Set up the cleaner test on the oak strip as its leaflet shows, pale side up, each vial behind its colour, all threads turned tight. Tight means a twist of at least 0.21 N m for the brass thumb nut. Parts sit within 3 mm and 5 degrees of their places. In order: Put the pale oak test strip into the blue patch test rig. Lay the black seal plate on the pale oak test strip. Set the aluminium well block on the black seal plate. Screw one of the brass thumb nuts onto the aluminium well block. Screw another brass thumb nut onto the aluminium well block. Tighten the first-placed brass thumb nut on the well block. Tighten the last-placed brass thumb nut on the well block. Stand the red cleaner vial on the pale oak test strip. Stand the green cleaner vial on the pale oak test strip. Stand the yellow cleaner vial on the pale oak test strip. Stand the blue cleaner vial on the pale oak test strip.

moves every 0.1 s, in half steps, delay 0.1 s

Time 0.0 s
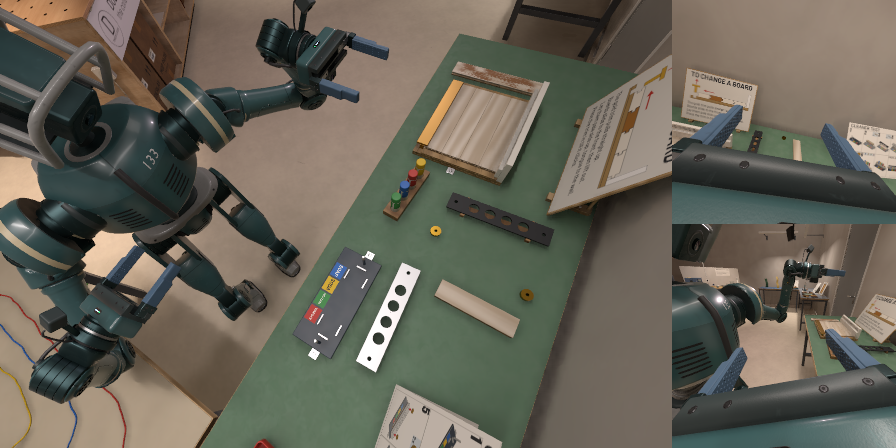C564 R400619299541507591589475462110e339679255 L501595375588507452452498412110e455657437

hold
R500494500 L500494500
R500482500e500482500 L500482500e500482500
R500464500e500464500 L500464500e500466500
R500452500e501454498 L500452500e502452501
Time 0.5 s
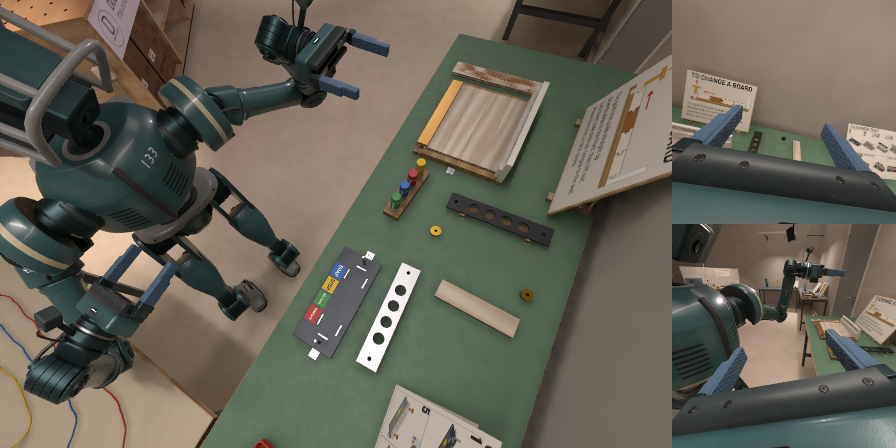C564 R400614299541507591589475462110e339675255 L501591375588507452452498412110e456653438

R500450500e505452496 L500448500e502446504
R500454500e501456498 L500454500e501452503
R500458500e500458500 L500458500e500458500
R500460500e499460502 L500460500e498462499
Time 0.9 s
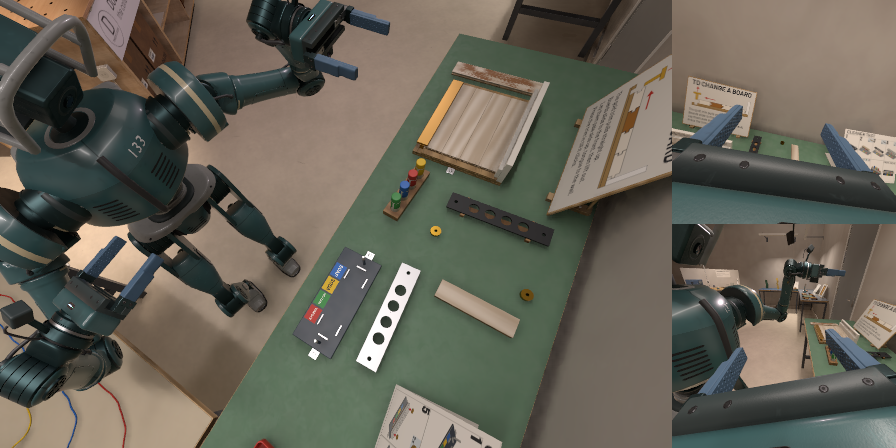C564 R400604299541507591589475462110e339666254 L501581375588507452452498412110e456643438

R500470500e494466506 L500470500e496474495
hold
hold
hold
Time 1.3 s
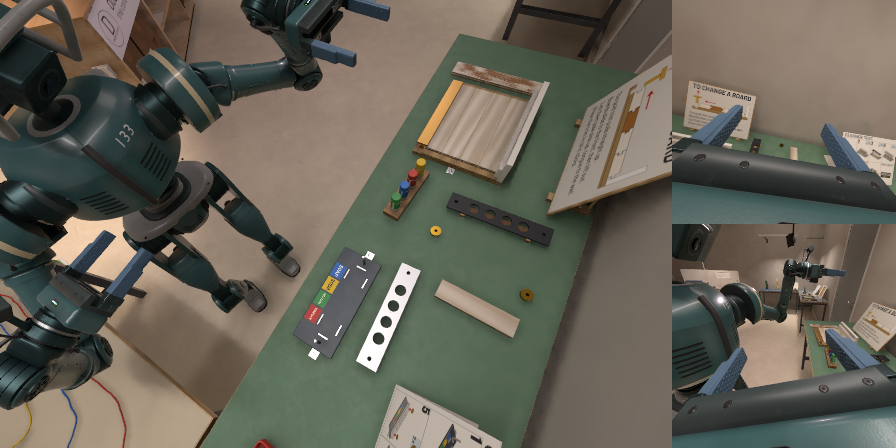C564 R400601299541507591589475461110e338661255 L501577375588507452452498412110e455640437

hold
hold
B500501499
B501504494
B503509485
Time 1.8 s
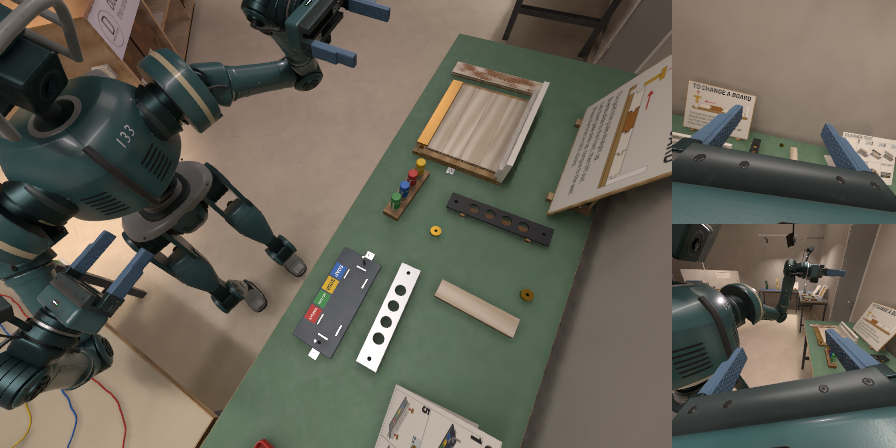C564 R400601299542507591589475461110e338661255 L501577375588507452452498412110e456639437

B506516475
B509522466
B511527458
B512531452
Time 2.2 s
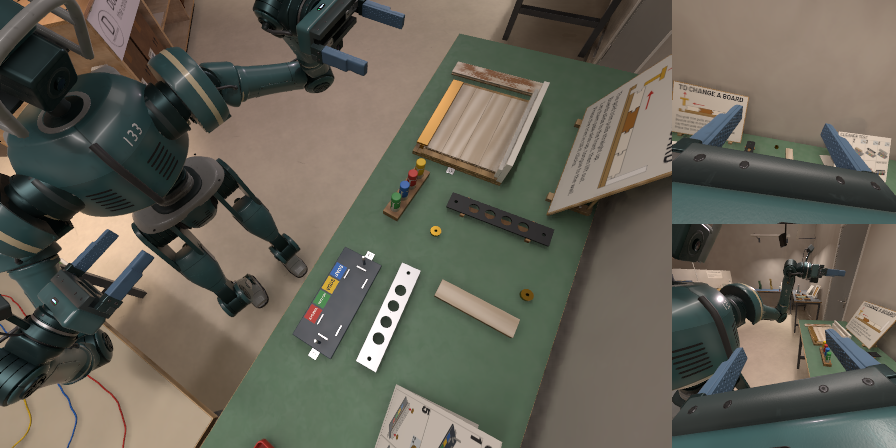C564 R402601299549507587585475454110e337661261 L509577366583507445445498416110e471639431

B513534448
B513535447
B513534446
B513533448
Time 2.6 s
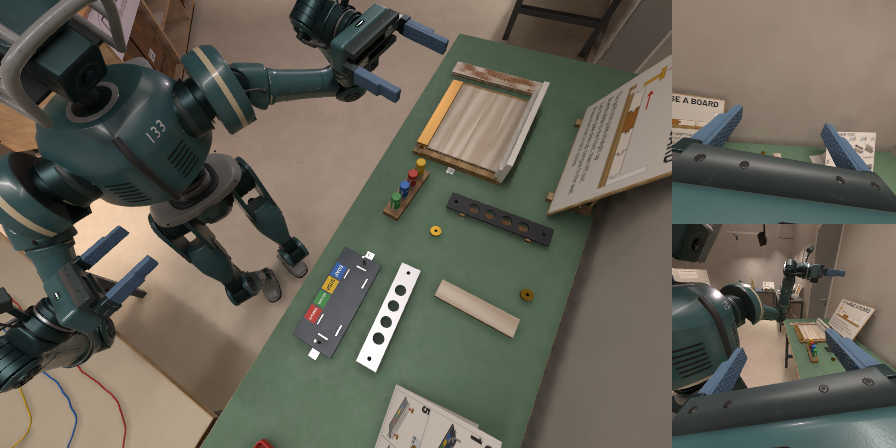C564 R406601298562507579577475442110e335661271 L522577348574507433433498426110e495639418

B512530452
B510527459
B508521467
B506516475
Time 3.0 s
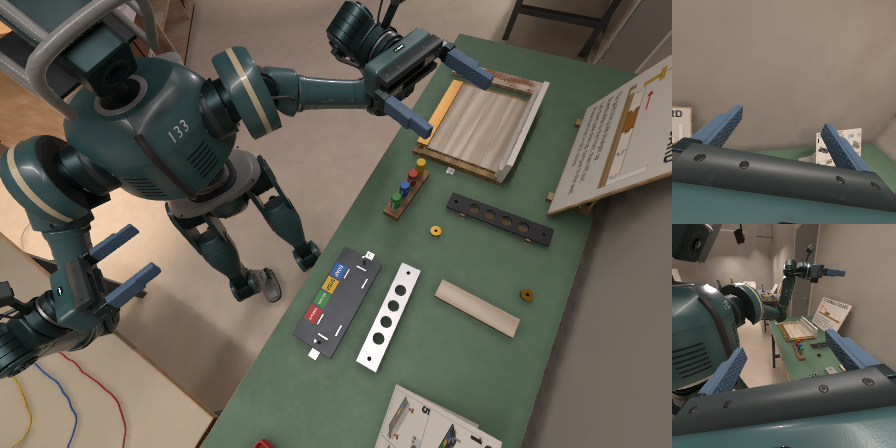C564 R409601297572507570569475432110e335661278 L531577331564507424424498435110e512639404

B504509485
hold
hold
hold
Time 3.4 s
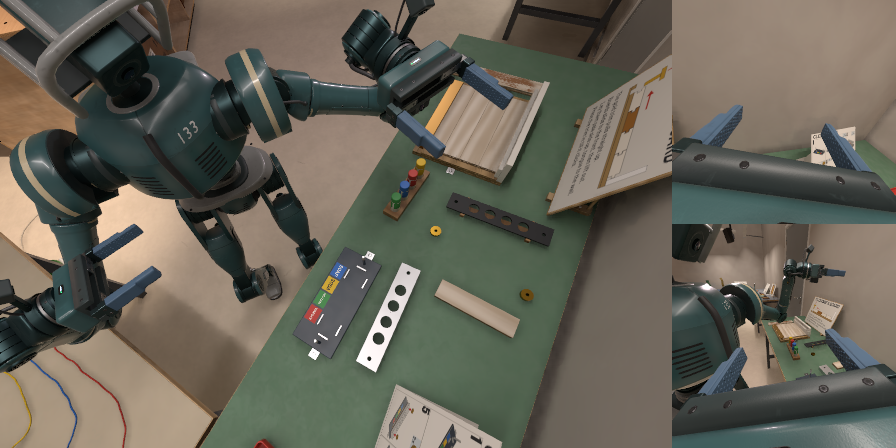C564 R410601296574507567566475429110e335661280 L533577325561507421421498438110e515639401

hold
hold
L506514494502498501466
L511532488504498505500
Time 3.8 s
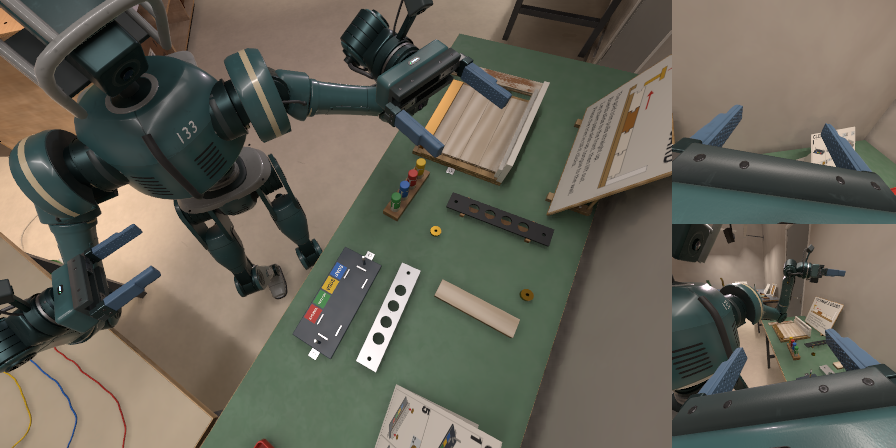C564 R409601296574507567566475429110e335661280 L533577325562507422421498438110e515640401

L518558480509496508500
L522580473513494510500
L522596469514492512500
L520602470514490512500
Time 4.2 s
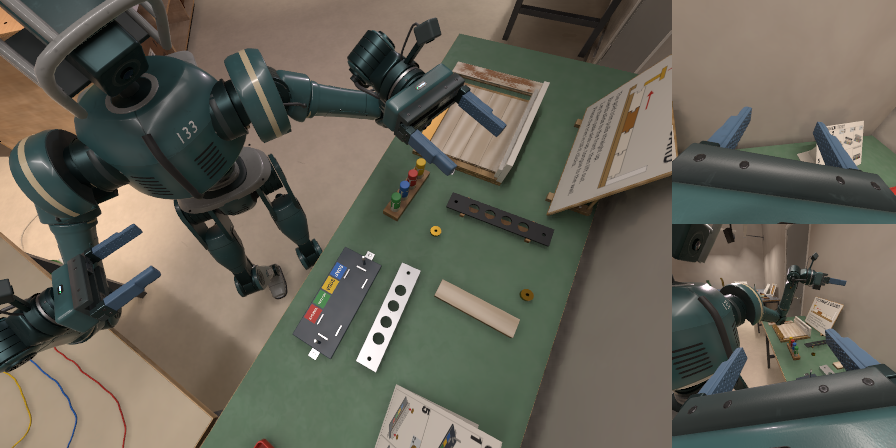C564 R409601296574507567566475429110e335661280 L537591321564516425424498435078e512647401

L519608471515490513500
L519604471514490515500
L520602470514490515500
L521604468515492513500
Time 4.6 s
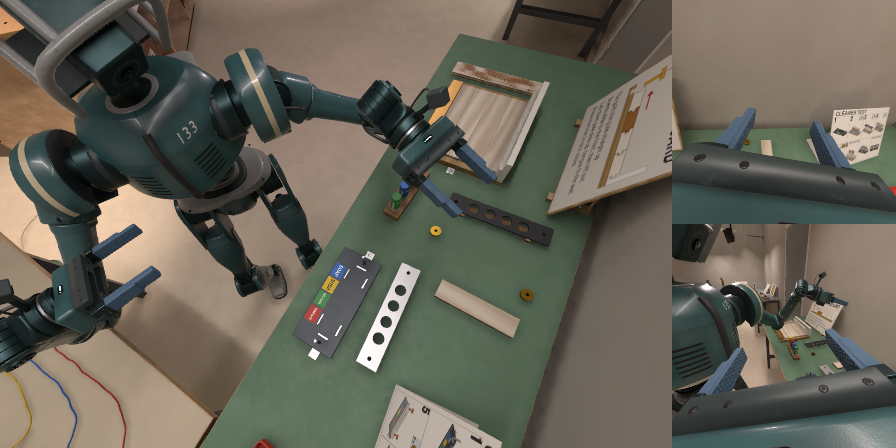C564 R409601296574507567566475429110e335661280 L541613314567530432429497430076e508653402

L522604469515492513500
L522604469514492515500
L522604469514492515500
L520602470513490514500
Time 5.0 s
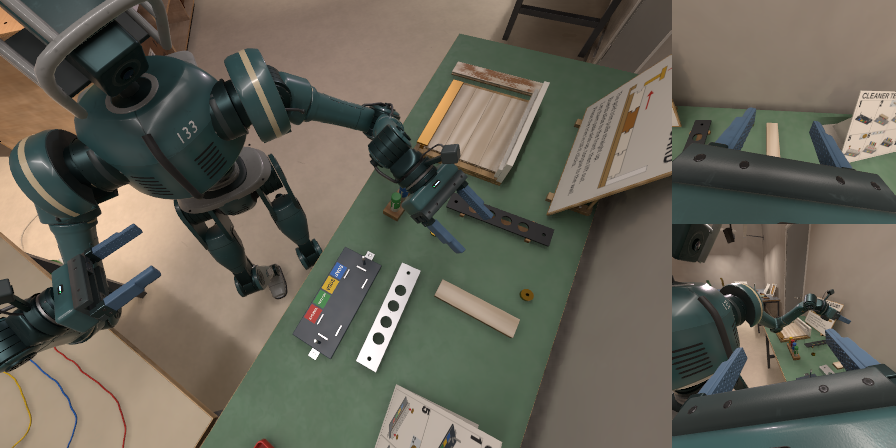C564 R409601296574507567566475429110e335661280 L546635307567544440434498425076e505657399

L520602470513490514500
L520602470513492517500
L522602469513492517500
L521602471512492516500e497508469
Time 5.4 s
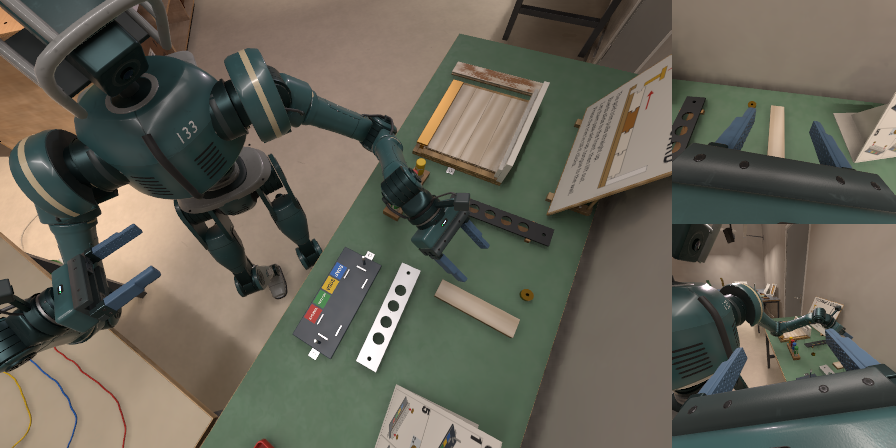C564 R409601296574507567566475429110e335661280 L550656300564557449439498421076e503661393

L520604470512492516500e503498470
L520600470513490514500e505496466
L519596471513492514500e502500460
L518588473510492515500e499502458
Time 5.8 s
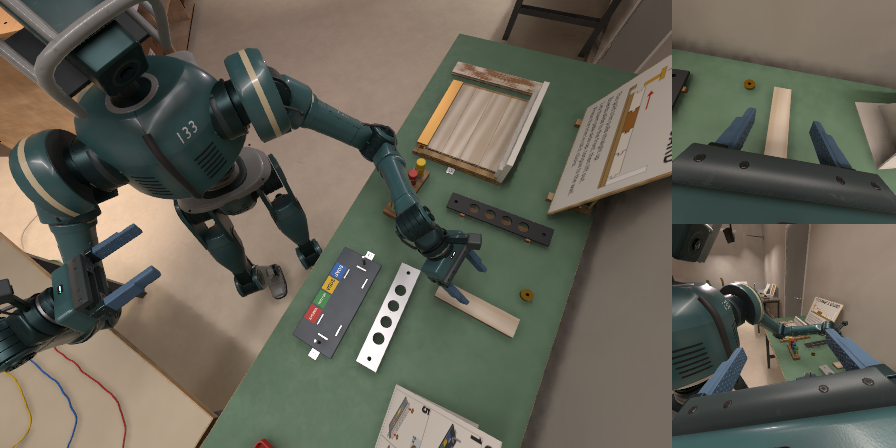C564 R409601296574507567566475429110e335661280 L555678294561569460445500417076e503661385

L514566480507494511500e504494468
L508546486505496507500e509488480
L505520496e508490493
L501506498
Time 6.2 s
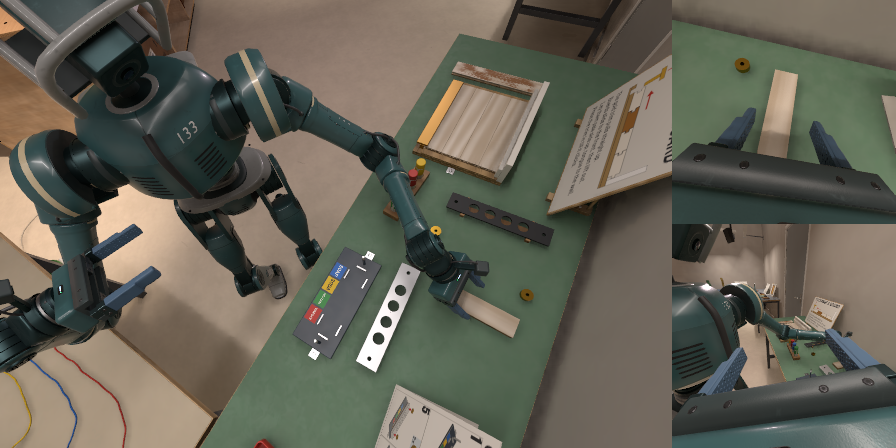C564 R409601296574507567566475429110e335661280 L557691290557575466448500414076e504660380

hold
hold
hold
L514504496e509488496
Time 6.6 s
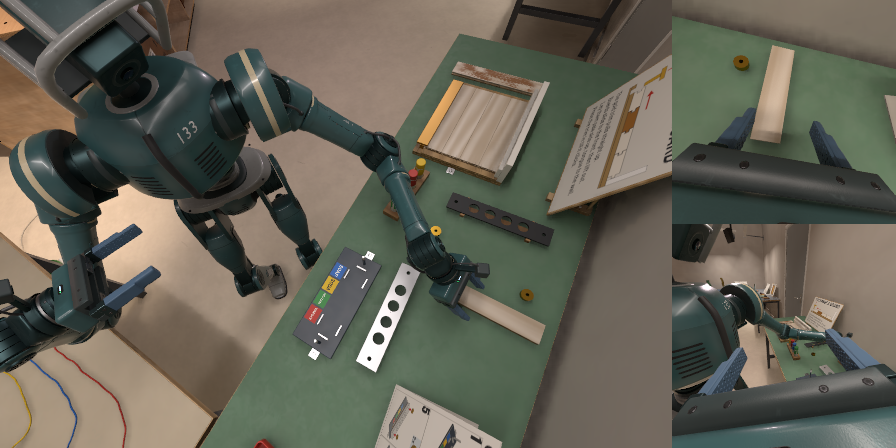C564 R409601296574507567566475429110e335661280 L557691290557575466448500414076e504660380

L532508493e518476489
L551512487500498500500e522468478
L563516483e517472466
L565518482e509478459
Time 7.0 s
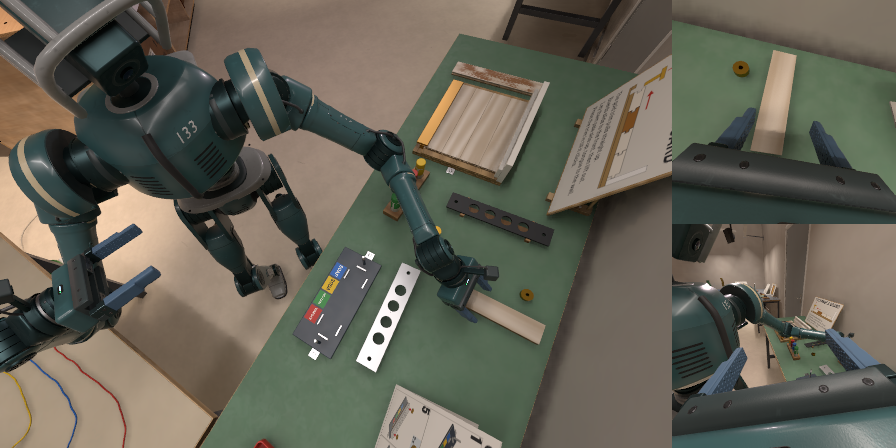C564 R409601296574507567566475429110e335661280 L565693287557575466449500414076e508654376

L560522483500498500500e509478457
L542530487e502486464
L525538493
L508538498
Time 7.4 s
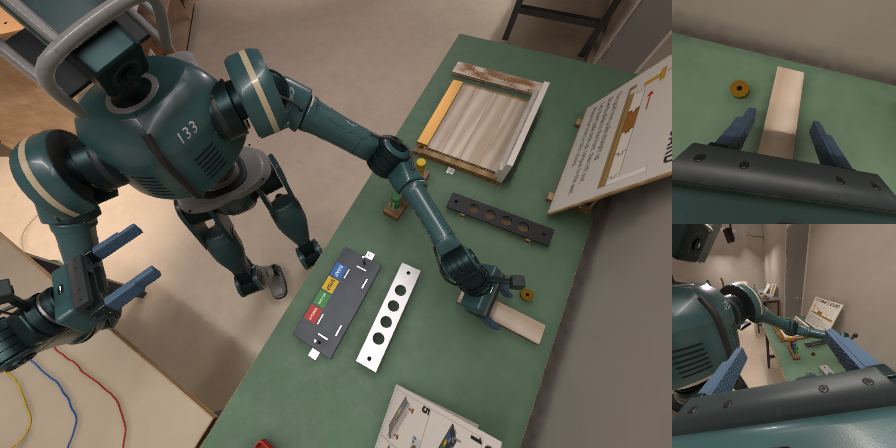C564 R409601296574507567566475429110e335661280 L576699284557575467450500413076e508652368

L503528499
L500516500e501498498
hold
hold
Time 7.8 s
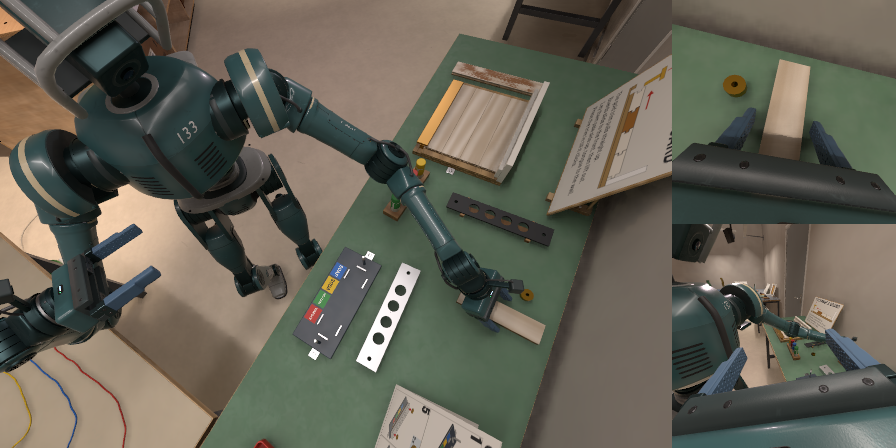C564 R409601296574507567566475429110e336661280 L577704284557575467450500413076e508652367

hold
L500500500500500500460
L500500500500500500460
L500500500500500500465
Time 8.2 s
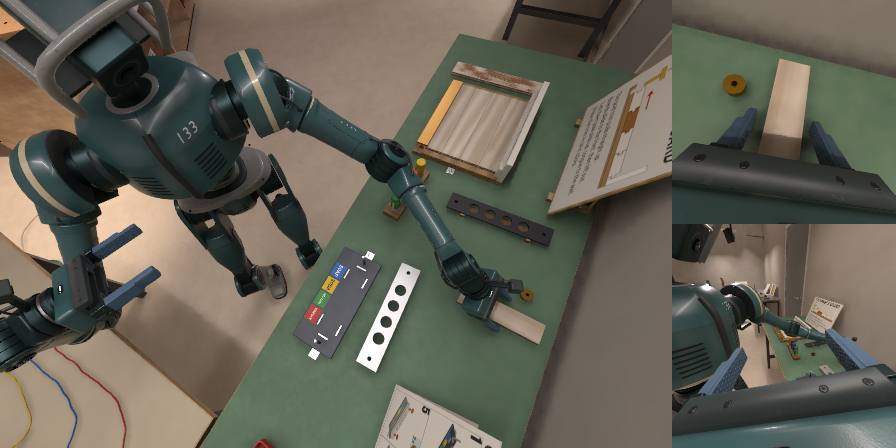C564 R409601296574507567566475429110e336661280 L577704284557575467450500413066e508652367

hold
hold
hold
hold
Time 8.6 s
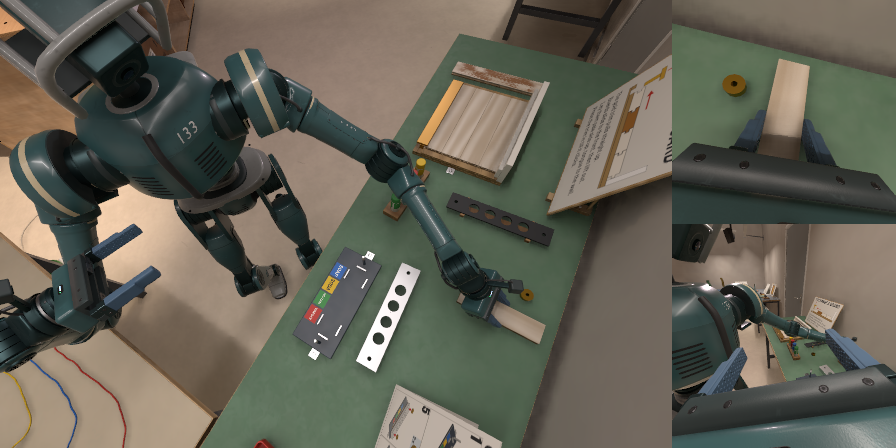C564 R409601296574507567566475429110e336661280 L577704284557575467450500413049e508652367

hold
L500488500
L500470500
L500446500
L500428500
L496416500499502502500
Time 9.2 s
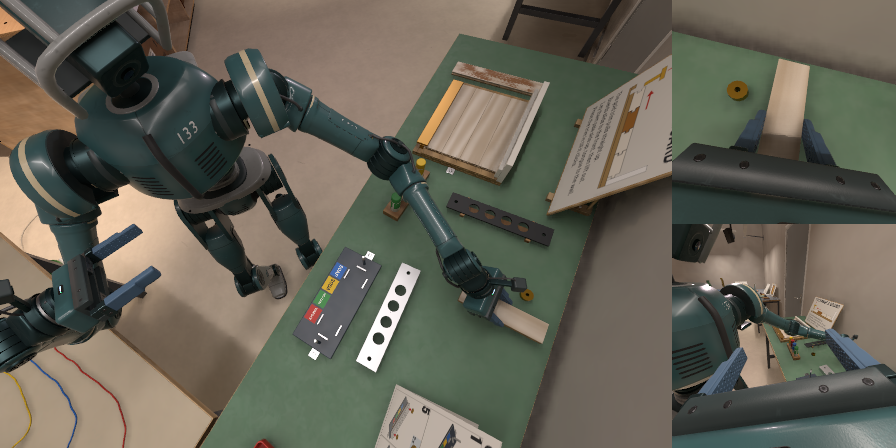C564 R409601296574507567566475429110e336661280 L577696284557575467450500413049e510649370

L487414499499506502500
L470420499500514500500
L452430500500522500500
L433448501500530500500
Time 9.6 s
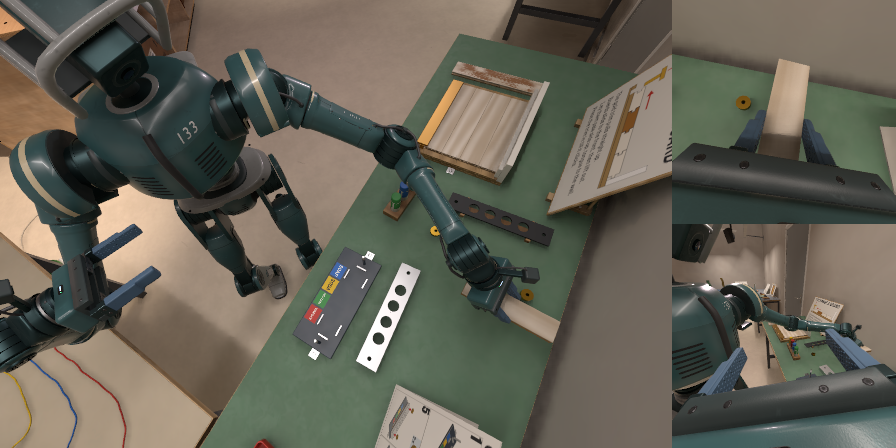C564 R409601296574507567566475429110e336661280 L572679284555575462444499417049e514644376

L421464501500534500500
L416480503502538501500
L416490503501538503500
L415498504501538503500
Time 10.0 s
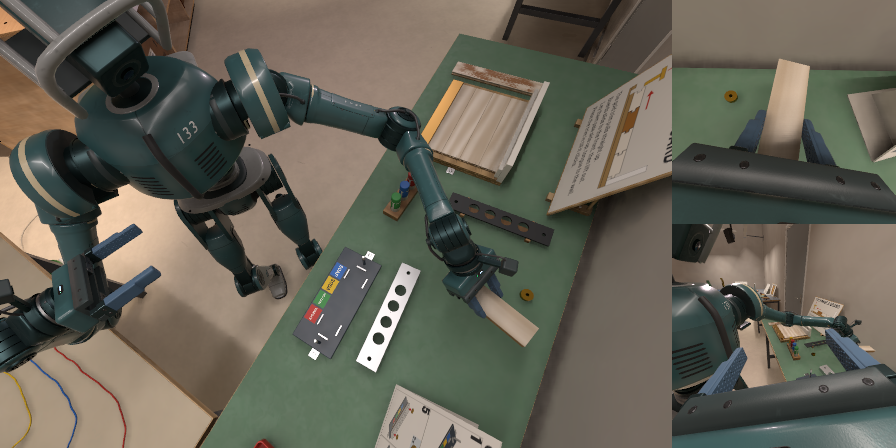C564 R409601296574507567566475429110e336661280 L556671285544575450425500434049e516641386

L413500503499538502500
L411500502500540500500
L412502505500540500500
L414502506499538502500
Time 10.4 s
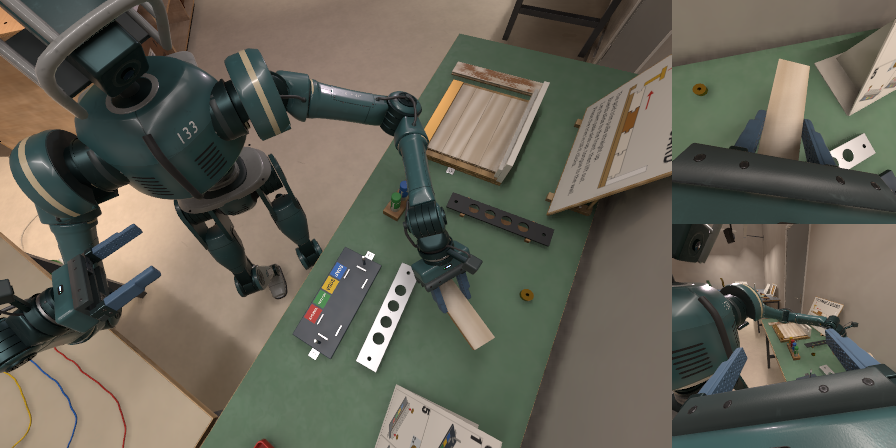C564 R409601296574507567566475429110e336661280 L538671286529575440410500457049e517638394

L412502505499538502500
L412500505501538503500
L412500505502538501500
L413500508500538500500
